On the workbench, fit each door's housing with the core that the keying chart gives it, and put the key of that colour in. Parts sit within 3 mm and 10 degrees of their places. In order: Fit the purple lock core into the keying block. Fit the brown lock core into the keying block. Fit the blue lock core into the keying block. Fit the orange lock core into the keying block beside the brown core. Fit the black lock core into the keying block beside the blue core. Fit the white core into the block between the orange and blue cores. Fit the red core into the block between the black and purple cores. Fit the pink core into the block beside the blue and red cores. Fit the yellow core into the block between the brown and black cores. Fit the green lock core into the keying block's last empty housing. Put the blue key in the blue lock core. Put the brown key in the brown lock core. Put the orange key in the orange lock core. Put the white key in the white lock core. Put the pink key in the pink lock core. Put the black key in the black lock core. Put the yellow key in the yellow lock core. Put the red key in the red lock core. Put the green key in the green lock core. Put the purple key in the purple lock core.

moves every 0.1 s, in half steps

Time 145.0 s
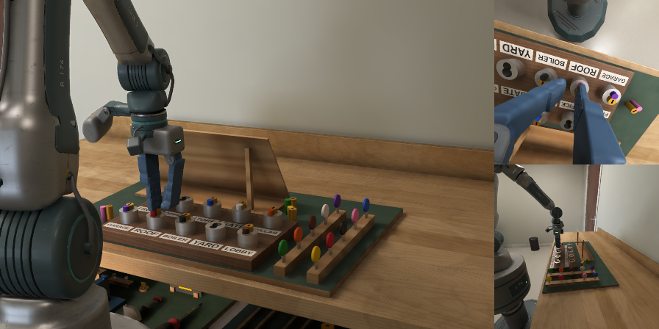C518 R452609529500600500414500551020e436483458

R500512498
hold
hold
R498494500500502500505
R493484503500504500500
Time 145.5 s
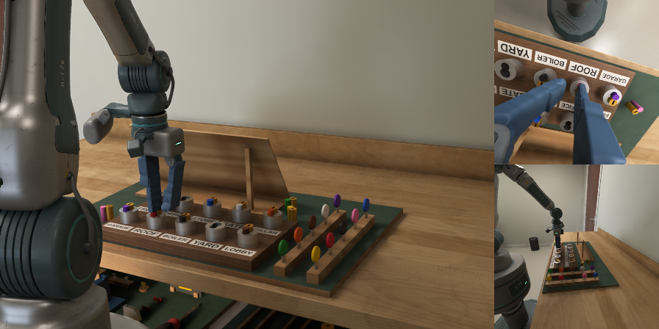C518 R451609529500600500414500552021e436483458

R480480513500514500500
R466482523500524500500
R456488531500530500500
R453490539500534500500
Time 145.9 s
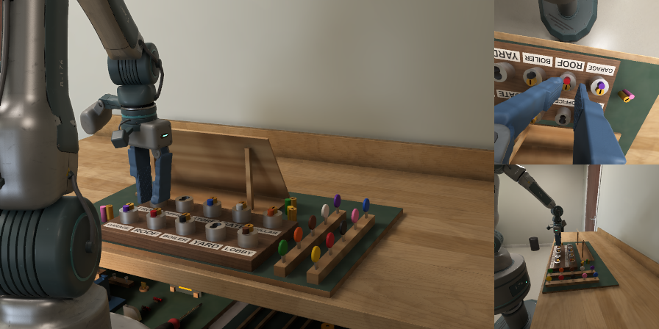C518 R445606534500600500423500564025e435483460

R451494538500536500500
R449496538502536500500
R449498538502536500500
R449498538502536500500
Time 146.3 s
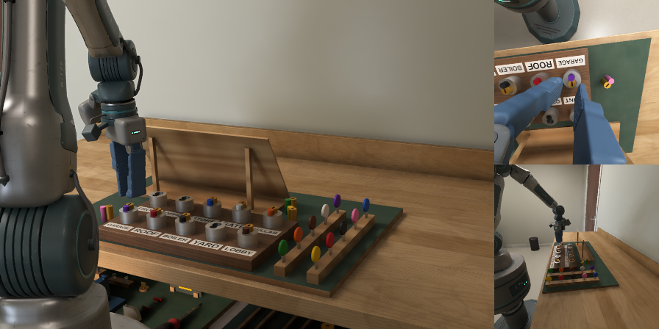C518 R435605543501600500443501582025e432485466

R449502538502536502500
R451504538502534502500
R455510537502532500500
R460516532502528500500
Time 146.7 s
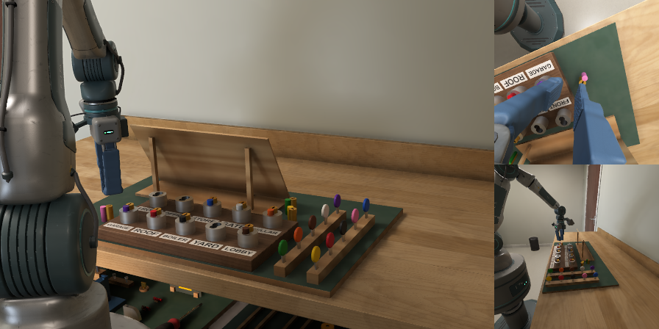C518 R424607551500600500466500594025e428489473

R472522520500520500500
R485522508500510500500
R494512501502504500500
hold
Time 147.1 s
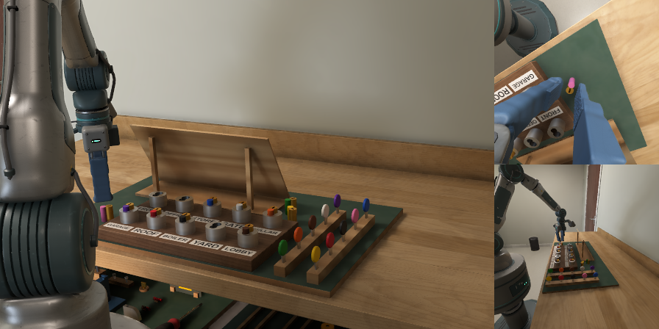C518 R420612554501600500475501597025e426491478

hold
R500498498
R500500498
R501514496
